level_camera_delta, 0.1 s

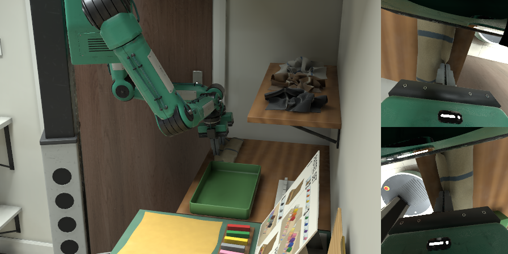R 95 806 1854, 14 99 -3, 96 -14 -24, 2. L 123 805 1958, 14 99 -3, -96 15 23, 2. Base. Camera 1629, 0 35 94, 100 1 0

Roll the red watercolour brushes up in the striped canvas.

R499501500500500500512 L500500500500500500512
